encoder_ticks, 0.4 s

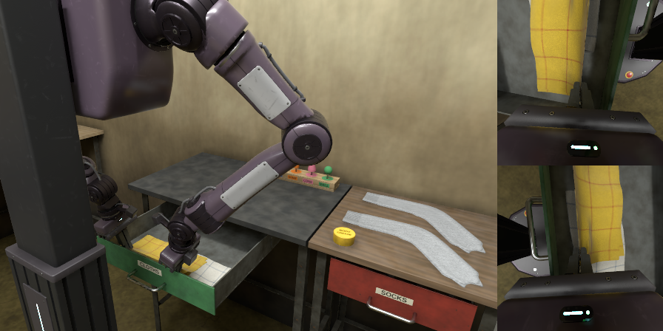R joints 32 37 -124 98 15 -35 15, 163 -56 713, 20 38 -90, 98 0 21, 2. L joints 3 49 -88 102 10 -45 -10, 166 144 712, 21 -11 -97, -98 1 -21, 2. Torso joints 856. Base. Camera -430 -634 1327, 80 48 -36, 51 -86 1
2408,2475,635,3158,2222,1650,2220,2,2082,2610,1052,3207,2161,1533,1934,2,856,0,0,2048

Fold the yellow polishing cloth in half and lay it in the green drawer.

2411,2477,637,3164,2216,1645,2221,24,2082,2611,1053,3212,2159,1527,1934,24,856,0,0,2048
